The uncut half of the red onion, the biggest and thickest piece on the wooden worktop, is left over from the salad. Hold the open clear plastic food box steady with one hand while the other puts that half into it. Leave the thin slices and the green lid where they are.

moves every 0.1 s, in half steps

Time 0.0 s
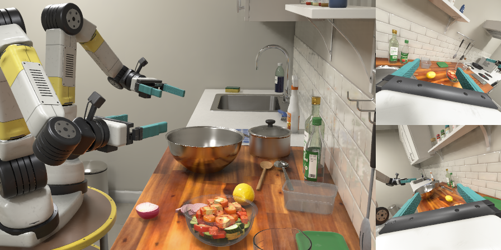C514 R470572541556507582582502443110e387518542 L482580676575513435436486424110e394516664

R498498500 L498498500500500500493
R497502504498498500500 L504502498
R497508508496498500497 L511506495502500504486
R496518517490494501500 L525512487503498508500
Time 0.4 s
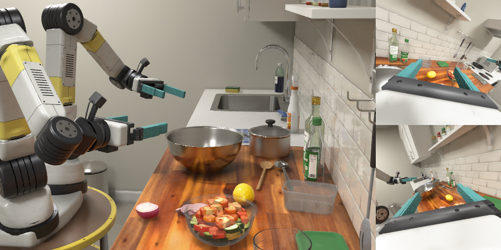C514 R470574542555509583583501445110e387518542 L485581675575515435437486424096e394516664

R495528525486490502495 L542516479505498511493
R494540535480488502500 L561526470508498515500
R493550543474484501500 L576534465510496519494
R490556550470480502500 L584536462511494523500
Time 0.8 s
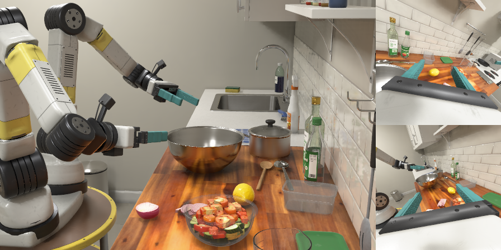C514 R469583550546524586589494454105e387518543 L499588668573528438440482422083e396516664

R490560550470480504497 L588538459513494525493
R492560549468482504500 L589540457513496525500
R492560549468480504500 L591538457513496525493
R490560550468480504500 L590540459513494525500
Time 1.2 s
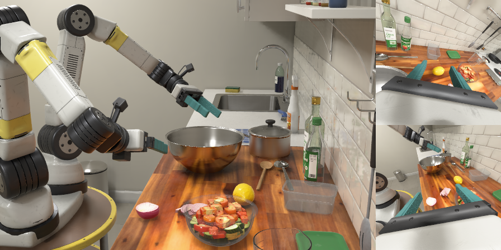C514 R468597561532544584595488470102e387517546 L520596659567547443446479419069e403518668

R490560548468480504496 L590540459513494523493
R490560548468482504500 L589538457513494523500
R492558547468482504500 L589538457513494525493
R492558547470480504500 L590538459513494525500
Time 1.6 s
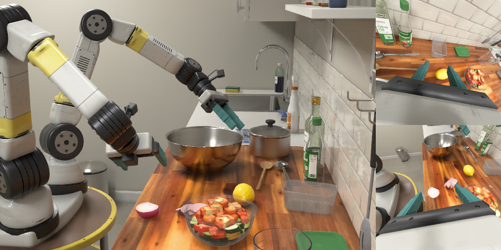C514 R467610572519564575598486488098e387516549 L540605649559564450452477415055e419522672

R491558545470480504500 L592538459513494523493
R493558545468482502500 L591538457513494523500
R491558545470482502497 L589538457513494523496
R493560541474482503500 L587538457513496523500
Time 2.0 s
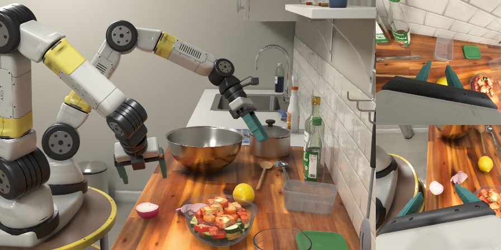C514 R465624582507579561599487505098e390516550 L560614640548577458459477412044e441531668

R494562535476486503500 L586538459513496523500
R493556529482490502500 L578542462513494521500
R495546523490494501500 L566546466510496517500
R496536515494496499500 L551546472508498513500
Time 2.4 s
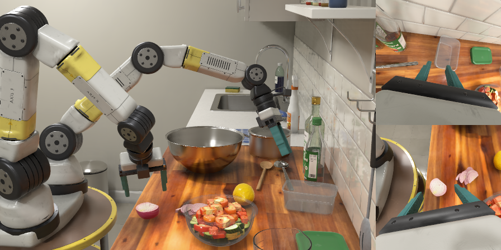C514 R465636588502586552599490514095e398518547 L576624632536587466465478409044e463547656

R497524506 L536544480505498507500
R496512502 L519532488502498504500
R498504500 L507522495
L502512498
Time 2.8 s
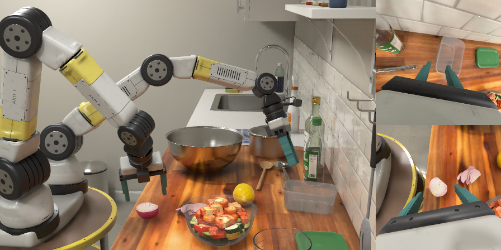C514 R465638588502586551598489514095e400518547 L581630630533589468467479408044e470555652

hold
hold
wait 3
R496498500 L496498500
L494496501
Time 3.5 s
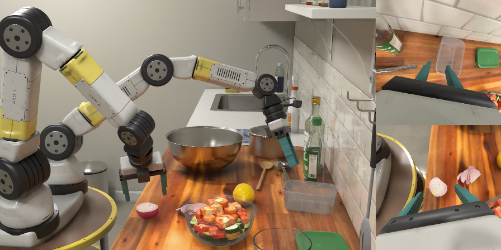C514 R465638588502586551598489514095e400518547 L581631630533588467466479408044e470555652

hold
L498498500
hold
hold
